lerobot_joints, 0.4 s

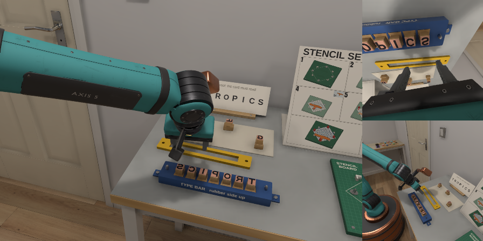R joints -6 -10 121 30 58 -74, 574 144 79, 19 44 -88, -92 40 0, 67. Camera 369 -419 542, 26 80 -54, 96 -29 2
{"j1.pos": -5.6, "j2.pos": -9.8, "j3.pos": 121.0, "j4.pos": 29.6, "j5.pos": 57.7, "j6.pos": -74.2, "grip.pos": 61}

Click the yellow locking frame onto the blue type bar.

{"j1.pos": -14.5, "j2.pos": -12.2, "j3.pos": 123.1, "j4.pos": 10.1, "j5.pos": 41.5, "j6.pos": -20.3, "grip.pos": 61}
